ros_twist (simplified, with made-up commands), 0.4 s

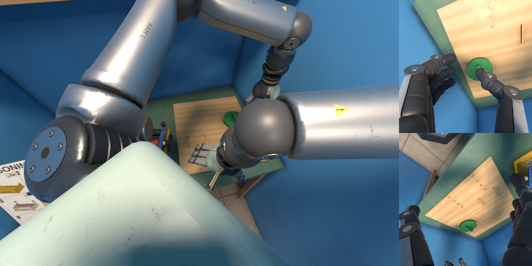R 285 130 1070, 12 22 -97, -27 95 18, 126, tips 0 -85 139, 23 83 142, 0 83 141, -23 83 141. L 600 152 1067, 5 -2 -100, -48 88 -4, 32, tips 0 26 145, 23 -24 147, 0 -24 146, -23 -24 147. Base. Head 41 54. Camera 111 50 1517, 43 38 -82, 66 -75 0

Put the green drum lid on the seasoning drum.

right_twist: {linear: {x: -0.001, y: 0.000, z: 0.000}, angular: {x: 0.00, y: 0.00, z: 0.00}}
right_gripper: {position: 0.126}
right_thumb: {thumb_x: 0.000, thumb_y: 0.000, thumb_z: 0.000}
right_index: {index_x: 0.000, index_y: 0.000, index_z: 0.000}
right_middle: {middle_x: 0.000, middle_y: 0.000, middle_z: 0.000}
right_ring: {ring_x: 0.000, ring_y: 0.000, ring_z: 0.000}
left_twist: {linear: {x: 0.122, y: 0.174, z: -0.170}, angular: {x: 0.01, y: 0.11, z: 0.73}}
left_gripper: {position: 0.032}
left_thumb: {thumb_x: 0.000, thumb_y: 0.000, thumb_z: 0.000}
left_index: {index_x: 0.000, index_y: 0.000, index_z: 0.000}
left_middle: {middle_x: 0.000, middle_y: 0.000, middle_z: 0.000}
left_ring: {ring_x: 0.000, ring_y: 0.000, ring_z: 0.000}
cmd_vel: {linear: {x: 0.000, y: 0.000}, angular: {z: 0.000}}
head: {pan: 0.00, tilt: 0.00}
